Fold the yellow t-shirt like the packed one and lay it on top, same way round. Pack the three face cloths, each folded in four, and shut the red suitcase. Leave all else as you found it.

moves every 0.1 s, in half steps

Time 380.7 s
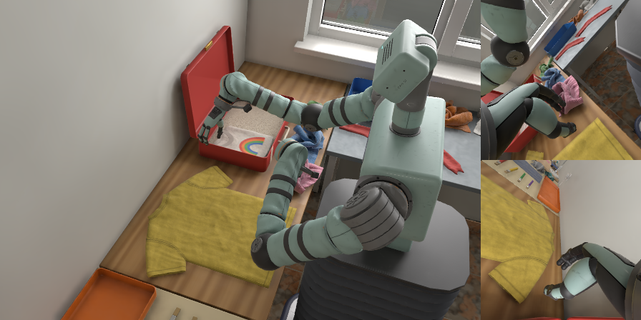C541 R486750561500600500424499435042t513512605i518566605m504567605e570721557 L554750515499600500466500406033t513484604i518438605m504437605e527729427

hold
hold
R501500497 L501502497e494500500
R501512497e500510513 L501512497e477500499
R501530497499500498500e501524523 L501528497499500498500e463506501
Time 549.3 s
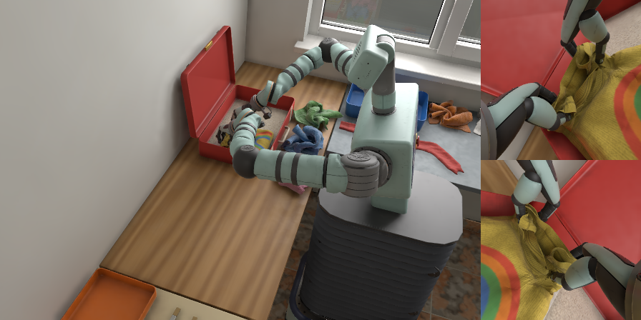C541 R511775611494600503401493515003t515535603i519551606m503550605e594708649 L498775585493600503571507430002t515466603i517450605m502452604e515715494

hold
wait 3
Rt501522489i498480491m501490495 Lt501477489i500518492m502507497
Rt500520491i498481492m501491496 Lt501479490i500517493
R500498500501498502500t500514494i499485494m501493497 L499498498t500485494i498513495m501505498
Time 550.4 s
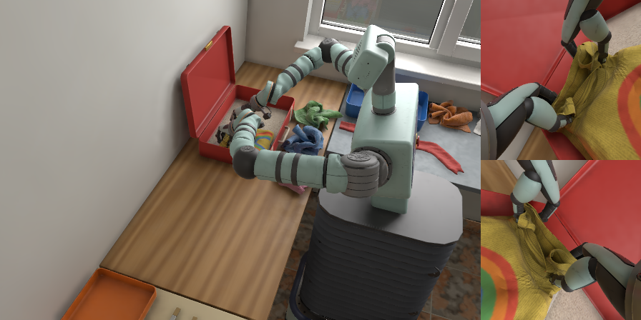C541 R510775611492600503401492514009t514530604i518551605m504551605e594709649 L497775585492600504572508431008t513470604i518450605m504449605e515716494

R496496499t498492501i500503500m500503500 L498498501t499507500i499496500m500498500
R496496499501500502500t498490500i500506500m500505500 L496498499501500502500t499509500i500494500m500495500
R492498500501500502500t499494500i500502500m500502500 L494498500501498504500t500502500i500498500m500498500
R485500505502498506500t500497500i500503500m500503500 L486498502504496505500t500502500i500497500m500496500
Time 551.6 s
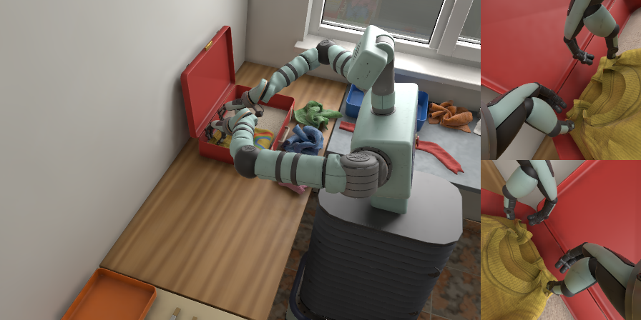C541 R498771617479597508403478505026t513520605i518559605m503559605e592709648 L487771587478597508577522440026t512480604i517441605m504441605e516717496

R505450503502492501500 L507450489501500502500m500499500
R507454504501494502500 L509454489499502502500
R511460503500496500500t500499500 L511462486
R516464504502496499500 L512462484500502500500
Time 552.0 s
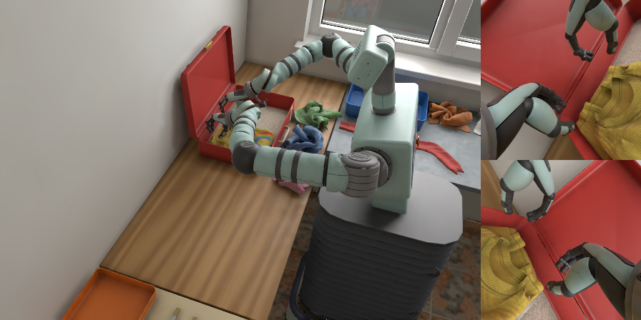C541 R500762618477597508403477500028t512519604i518560605m503560605e595703649 L489762585477597508576523439028t512481604i517440605m504440605e514711493

R521464502502496499500m500501500 L515464481500504500500t500501500m500499500
R528464502500496500500 L518464476498504501500
R530464503500496500500 L521466473498504501500
R535466504502496499500 L523466472500504500500
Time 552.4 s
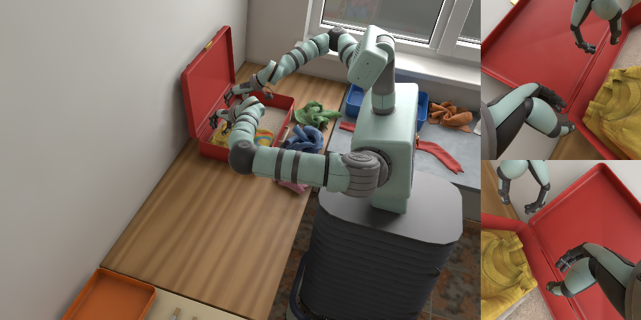C541 R505754619477597508403477497029t512519604i518560605m503561605e601697651 L492755581477597508574523437029t512481604i517440605m503440605e512707488

R539470503502496499500i500501500 L523470472500504500500i500499500
R532476503 L520476475
R523482501500498500500 L515482481498502501500e497484489
R512490498 L507490489
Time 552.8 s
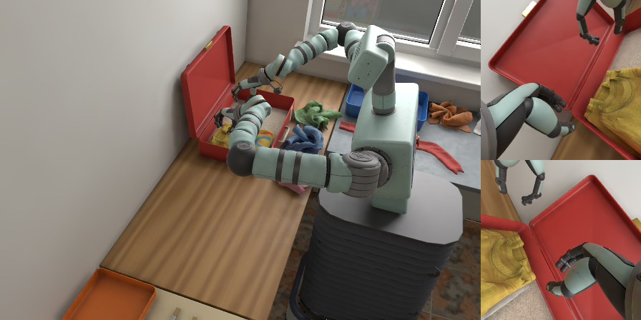C541 R512750620477597508403477495029t512519604i518561605m503561605e608693653 L496750576477597508572523435029t512481604i517439605m503439605e511703483

hold
R501496498
hold
hold
hold
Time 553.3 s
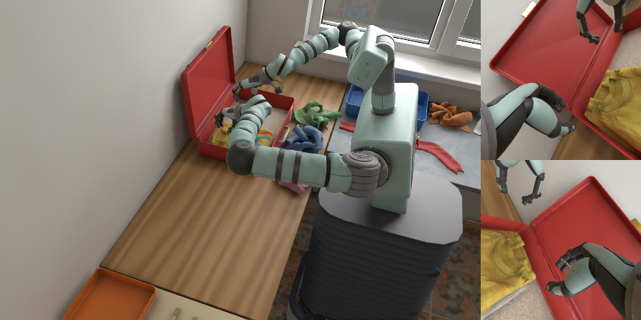C541 R512749620477597508403477495029t512519604i518561605m503561605e608693653 L496749575477597508572523435029t512481604i517439605m503439605e511702483

R496506493499502496500 L499504504499500496500
R490516486498504494500 L497514511498498494500
R485524484498504492500 L493526519498498492500
R482532480495506491500 L492532523497498490500
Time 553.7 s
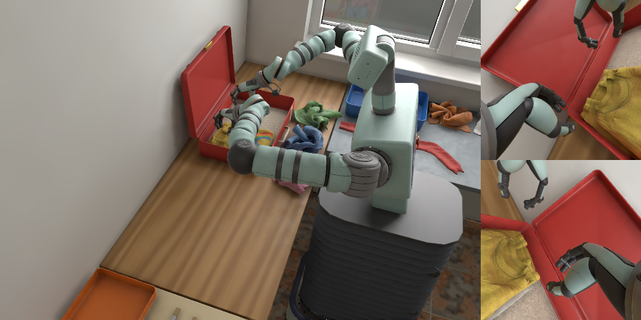C541 R510753618481598507402481497029t512519604i518561605m503561605e604695652 L495753578481598506574519435029t512481604i517439605m503439605e511704486

R482536480495508489500 L494536523498498488500
R484538482497506489500 L496538520498498488500
R487538483497506490500e460516485 L496538516497498490500
R490538486495508491500 L497538511497498490500
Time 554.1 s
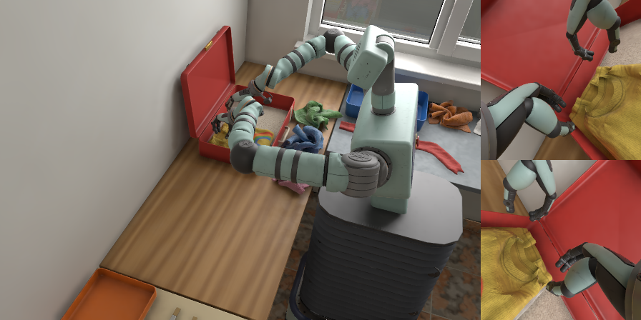C541 R506762615489599504401489503029t512519604i518561605m503561605e595699650 L494762583489599504576510436029t512481604i517439605m503439605e513709492

R495538491495506491500 L500538506497498490500
R498540492497502490500 L501540504498500492500
R498542494498500492500 L501540502498500492500
R501540496498500492500 L502542499498500492500
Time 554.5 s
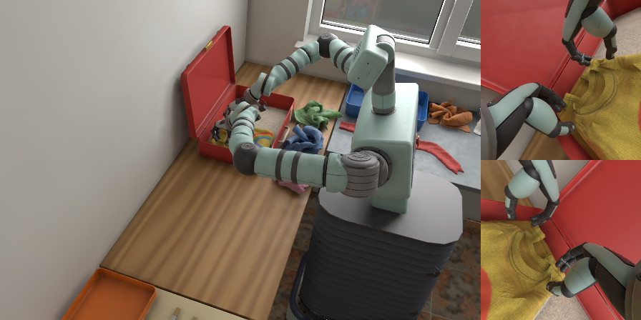C541 R505772613497600502400497506029t512519604i518561605m503561605e591704647 L494772585497600501577503436029t512481604i517439605m503439605e515715495

R501532498498500494500 L502532499498500494500
R501522498499500496500 L501522498499500496500
R501510498 L501510498
hold
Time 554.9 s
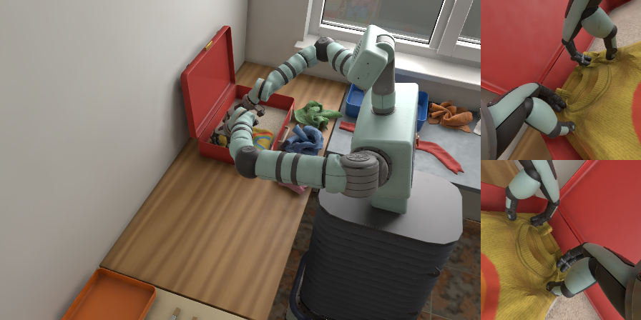C541 R505778613500600500400500506029t512519604i518561605m503561605e589707646 L494778585500600500577500436029t512481604i517439605m503439605e517718497

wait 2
Rt500501500i500498500m500498500 Lt501498500i500502500m500502500
Rt501506499i500496499 Lt501494499i500504499
Rt501512497i500493498m500497499 Lt501487497i500508498m500504499
Rt501516496i499491498m500496499 Lt502484496i500510497m500505498
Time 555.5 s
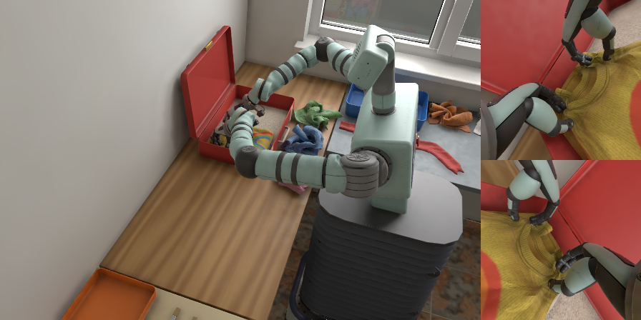C541 R505778613500600500400500506019t513526603i518556604m503558605e589707646 L494778585500600500577500436018t513474603i517445604m504442605e517718497

Rt501514496i499491498m500495499 Lt501486496i500509498m500505498
Rt501513496i499491498m500494499 Lt501488496i500509498m500505499
Rt501512495i500491497m500494498 Lt501489496i500508498m500505499
Rt501509497i500493498m500495499 Li500506498m500505499
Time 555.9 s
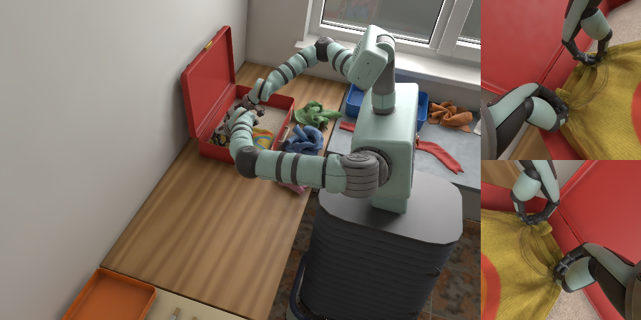C541 R505778613500600500400500506001t514537600i517549603m503552603e589707647 L494778585500600500577500436000t514461599i518453602m504448603e517718497

Rt501511496i500491497m500495499 Lt501491497i499507498m500505499
Lm500504499
Rt502515493i500487495m500494498 Lt501490495i499510496m500505499
Lt502490496i500511496
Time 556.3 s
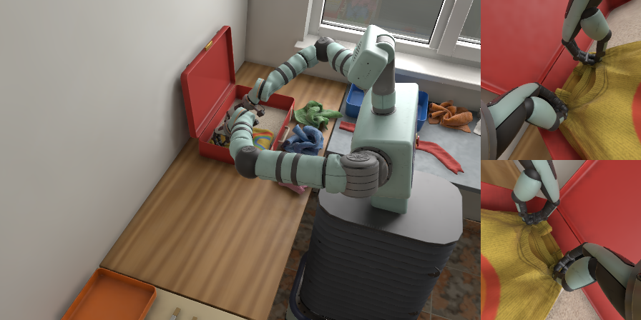C541 R505778613500600500400500506000t514538601i518549604m503548603e589707647 L494778585500600500577500436000t513459599i517453603m503454602e517718497

Rt502517491i499485494m501494498 Lt502488494i500513495m500504499
Rt502519490i498484493m501494498 Lt503486493i500514494m500504499
Lt503486493i499515494m500505499
Ri500486494m500494498 Lt503485492i498515493
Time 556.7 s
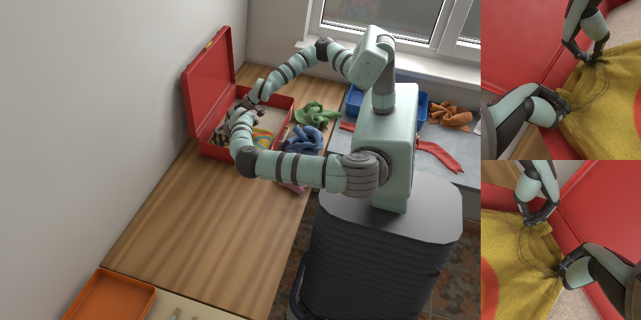C541 R505778613500600500400500506000t513543599i515546603m504547603e589707647 L494778585500600500577500436000t513454598i520460602m503456602e517718497

Lt503487493i496511495m501506498
Rt503515492i502484493 Lt503489494i497509496m501506498
Rm501493498 Lt501512507i500495504m500501502
Ri502483492m501493497 Lm500501502
Rt504516491 Lt501510507i500498503m500502502
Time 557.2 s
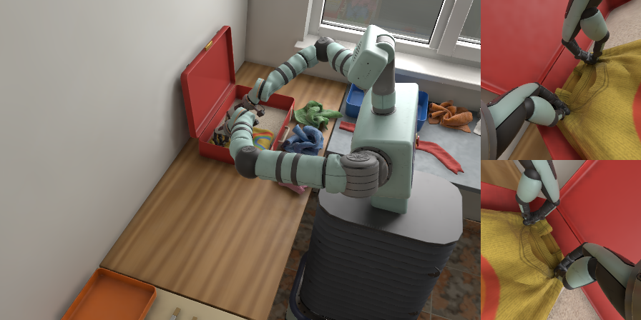C541 R505778613500600500400500506000t512543599i517546604m503546604e589707647 L494778585500600500577500436000t511454600i518458604m503456605e517718497

Ri501483492m501492496 Li500501501m501504501
Rt504516491 Lt501506504i500503500m501505500
Lt501503502i499503499m501503499
Lt502493497i498511495m501506496
Rt504516491i499484492 Lt504482490i497519491m501510494
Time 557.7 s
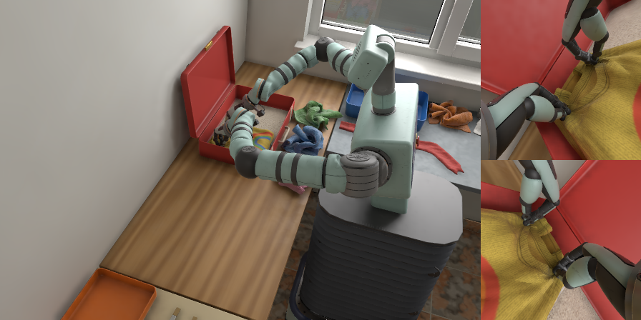C541 R505778613500600500400500506000t512543599i518545604m504547604e589707647 L494778585500600500577500436000t512455602i519458605m504458606e517718497

Lt505477485i496522488m501512492
Lm501512493
Lt505479487
Rt504517490 Li497518490
Lt505481488
hold
Lt505480488
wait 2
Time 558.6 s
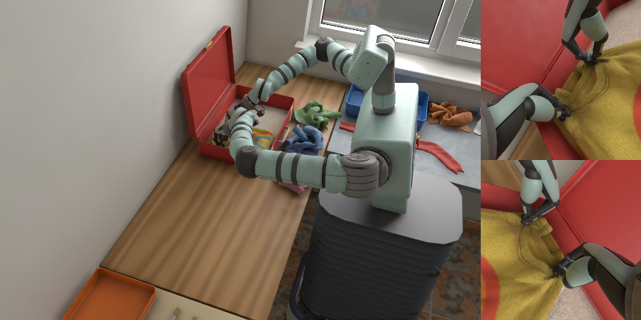C541 R505778613500600500400500506000t512544600i517545604m504547604e589707647 L494778585500600500577500436000t511451601i518462604m503459605e517718497

hold
L501494498t505482489i497517490
L501492498t503491495i498510495m501507496
L501490498t502510502i500495501m500496500
L503490497t501513504m500497500
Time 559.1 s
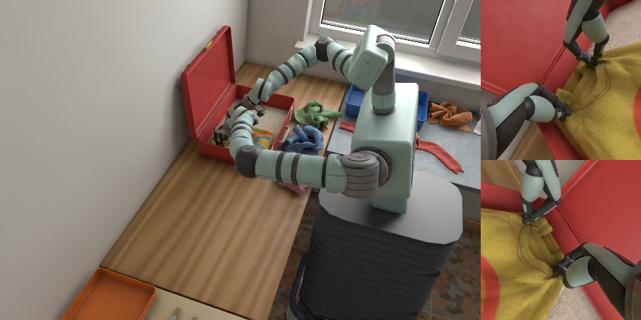C541 R505778613500600500400500506000t512544600i517545604m504547604e589707647 L494777585500600500577500436000t512453600i518460604m503458605e517718496

L503490497t501518504i499490501m500491501
L501490498t501514504i500495501m500497500
L502492499t501519504i500490501m500492500
Lt501515505i500493502m500496501
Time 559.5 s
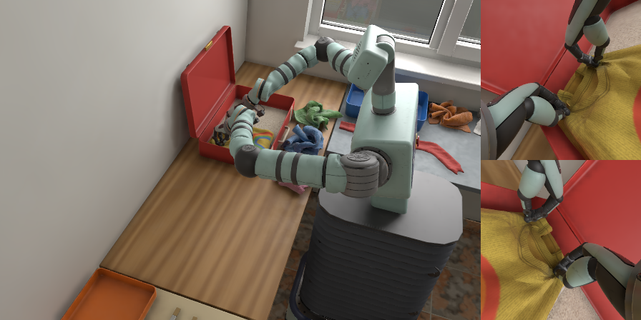C541 R505778613500600500400500506000t512544600i517545604m504547604e589707647 L494776585500600500577500436000t512455599i518460603m503456603e516717496

Lt501521505i500487502m500490501
Lt500524505i501483504m500490502
Lm500490502
Lt501520504i502486504m500492501
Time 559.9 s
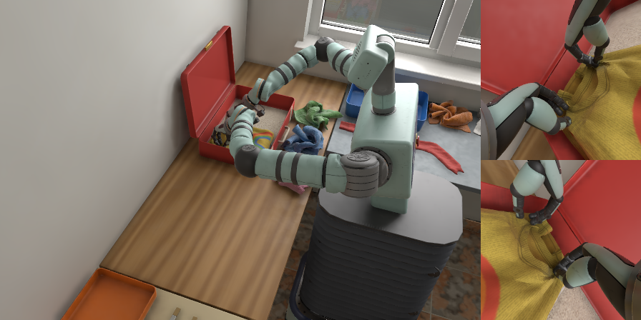C541 R505778613500600500400500506000t512544600i517545604m504547604e589707647 L494776585500600500577500436016t511474603i519445606m503446605e516717496

Li500496501
Li500499500
Lt501501500
Lt501502500i499499499m500499500
Lt501502501i499498499m500498500
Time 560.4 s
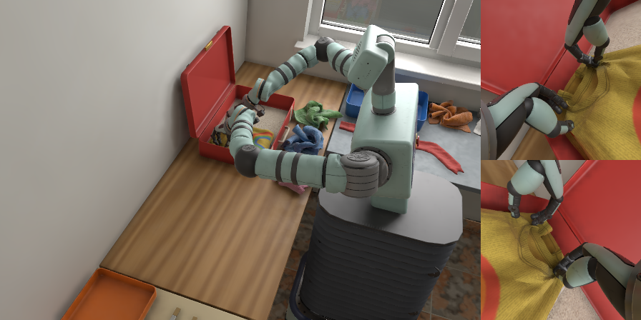C541 R505778613500600500400500506000t512544600i517545604m504547604e589707647 L494776585500600500577500436023t512479604i518443606m503443605e516717496

Lt501503501i499497499m501497500
Lt500503501i500496500m501496500
L502498499i500497500
Lm500498500
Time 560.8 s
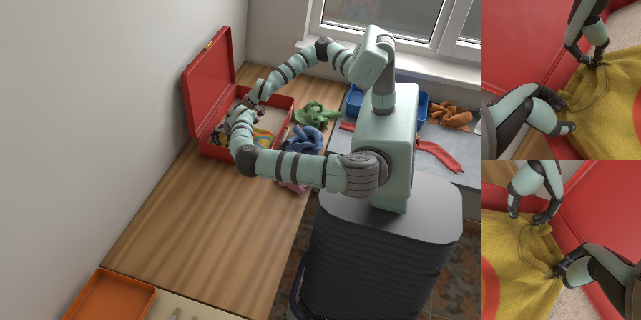C541 R505778613500600500400500506000t512544600i517545604m504547604e589707647 L494776585500600500577500436030t512482605i518439605m504439605e517717497

Lt500502500i500498500m500498500
L503500497
L503506497
L501510498
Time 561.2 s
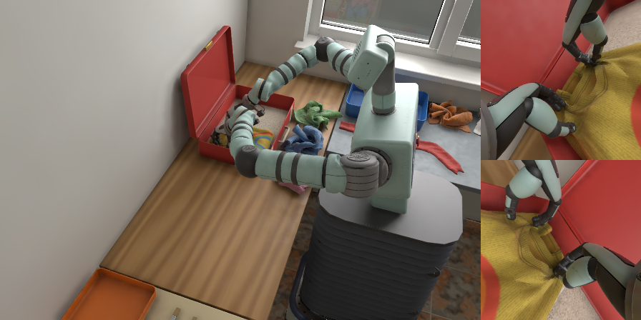C541 R505778613500600500400500506000t512544600i517545604m504547604e589707647 L495778585500600500577500436033t512483605i518437605m504437605e517718497

L501510498
L501506498
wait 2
Lt500501500
Lt500499500i500502500m500502500
Lt501495500i500503500m500501500
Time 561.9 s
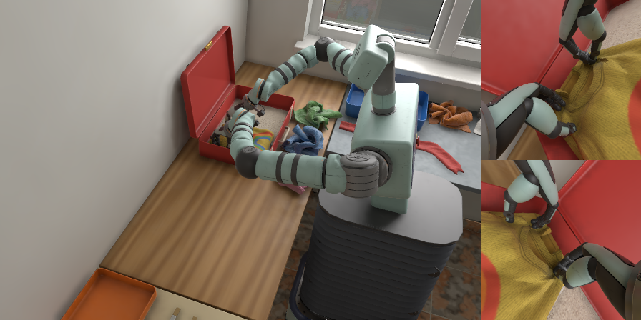C541 R505778613500600500400500506000t512544600i517545604m504547604e589707646 L495779585500600500577500436033t512484605i518438605m504438605e517719497

Lt501490498i500506499m500502499
Lt501487497i499508498m500503499
Lt501488497i499508498m500504499
Lt501490498i500506499m500504500
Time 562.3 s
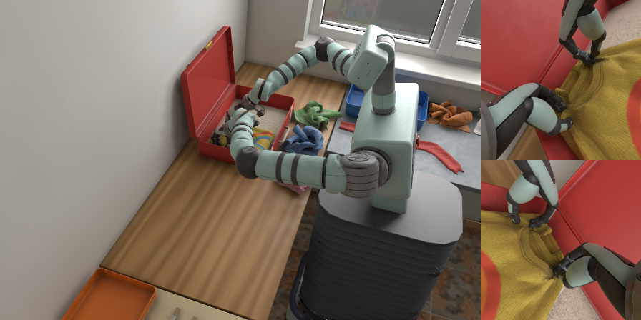C541 R505778613500600500400500506000t512544600i517545604m504547604e589707646 L495779585500600500577500436016t514472602i517445604m504441604e517719497

Lt501490497i500506498m500505499
Lt501488496i500508498m500506499
Lt501487495i500509497m500506498
Lm500505499
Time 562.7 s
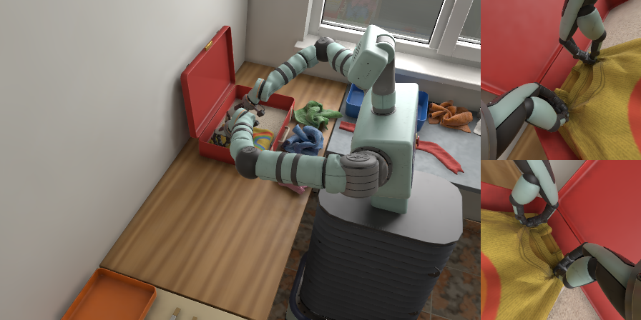C541 R505778613500600500400500506000t512544600i517545604m504547604e589707646 L495779585500600500577500436000t515461599i517453602m504447603e517719497

Lt500492497i500507498m500505499
hold
Lt501490496i499510497m500504500
Lt502489495i499511496m500504499
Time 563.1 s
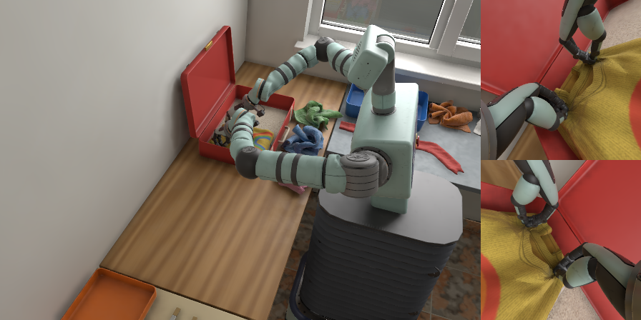C541 R505778613500600500400500506000t512544600i517545604m504547604e589707647 L495779585500600500577500436000t513458599i518453603m504452603e517719497

Lt502487494i499513495m500505499
Lt503487493i499514494
Lt503486493i499515494m500505499
Lt503485492i498515493m500505498
Lt500508506i498498502m500500503
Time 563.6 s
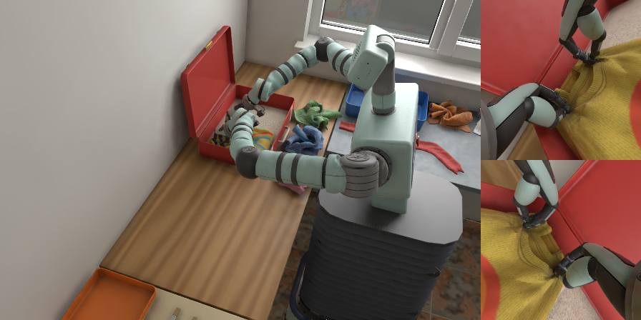C541 R505778613500600500400500506000t512544600i517545604m504547604e589707647 L495779585500600500577500436000t513452597i521461601m504455603e517719497

Li497495504m500500503
Lt500511507i498496504m500501502
Lt500507505i499501502m500504501
Lt501505504i499503500m500505500
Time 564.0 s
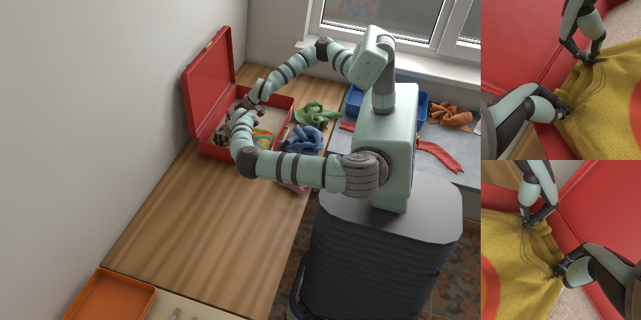C541 R505778613500600500400500506000t512544600i517545604m504547604e589707647 L495779585500600500577500436000t512454601i518457605m503456605e517719497

Li499505499m500505500
Lt502497499i498510496m501506497
Lt503485493i497517492m501509495
Lt505475485i496523487m502512492
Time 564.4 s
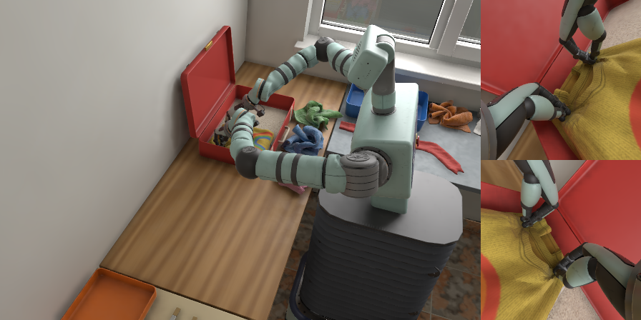C541 R505778613500600500400500506000t512544600i517545604m504547604e589707647 L495779585500600500577500436000t511454602i518459605m502460605e517719497

Lt506474484m502512493
Lt506476485
Lt506479487i497518489
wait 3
Li497518490
hold
hold
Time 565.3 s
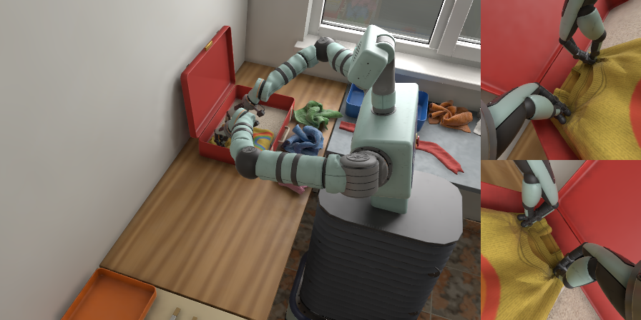C541 R505778613500600500400500506000t512544600i517545604m504547604e589707647 L495779585500600500577500436000t511449600i518461605m504466602e517719497

L501494498t505484490i497518490m500503498
L501490498t503495497i498510495m500499501
L501486498t502512503i500497500m499489503
L501486498t501514504i500497501m499492504
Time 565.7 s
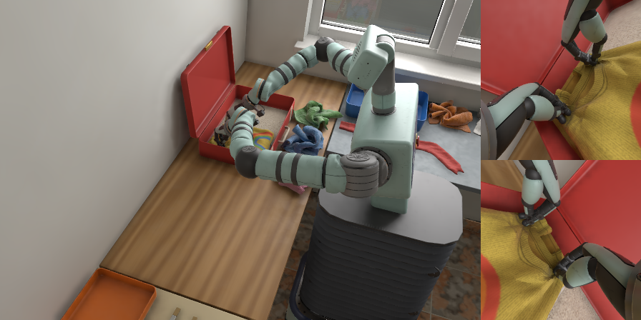C541 R505778613500600500400500506000t512544600i517545604m504547604e589707647 L495778585500600500577500436000t512451600i519460604m504465601e517718497

L501486498t501518504i499493501m499488503
L501486498t501515505i500496501m499490505
L499488498t501520505i499490501m499488504
L499490498t501516505i500494501
